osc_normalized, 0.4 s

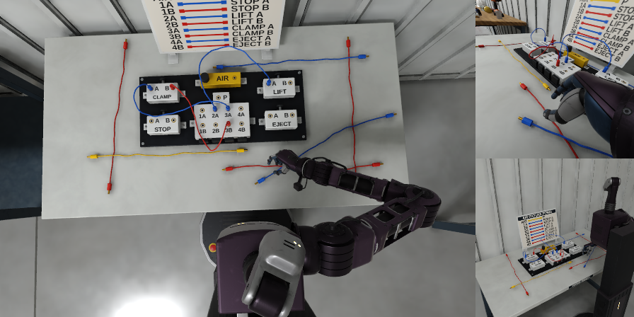R 285 -86 950, -24 48 -84, 88 48 2, 14, tips 13 20 104, 13 58 106, 6 36 62, -8 34 55, -17 32 50. Base. Camera 194 29 2113, 11 0 -99, -4 -100 -1

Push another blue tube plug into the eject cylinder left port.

[-0.105, 0.032, -0.313, 0.100, 0.070, -0.012, 0.64, 0.000, 0.000, 0.000, 0.000, 0.000, 0.000, 0.000, 0.000, 0.000, 0.000, 0.000, 0.000, 0.000, 0.000, 0.000, 0.000, 0.000, 0.000]
